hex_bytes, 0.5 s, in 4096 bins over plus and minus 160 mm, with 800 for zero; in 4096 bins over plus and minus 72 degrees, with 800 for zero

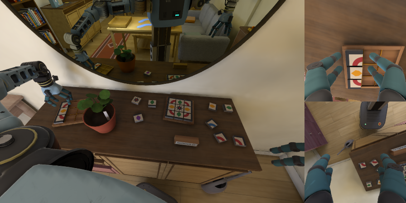R 411 356 68, 0 100 0, -90 0 44, 112, tips 19 -66 131, 19 66 131, -19 66 131, -19 -66 131. L -529 538 451, 1 100 -3, 98 0 18, 63, tips 19 40 130, 19 -40 131, -19 -40 131, -19 39 131. Base. Head 26 50. Camera 587, 0 77 64, 100 0 0

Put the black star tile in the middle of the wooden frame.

80080080080080080000080080080080080080080080080080080080085FD645397F98203F46C1800800800800800800800800800800800800800800800800800
